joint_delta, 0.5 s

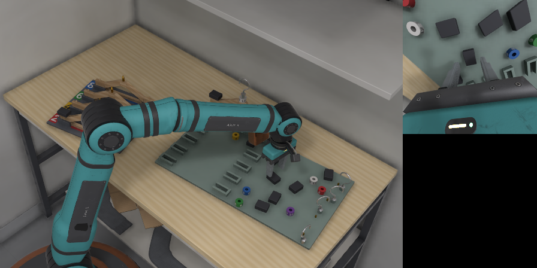R joints 44 13 94 0 73 -111, 579 -494 65, 0 0 -100, -92 39 0, 47. Camera -612 -798 1376, 65 32 -69, 46 -89 3

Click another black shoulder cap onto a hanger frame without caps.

R500504517500479500500
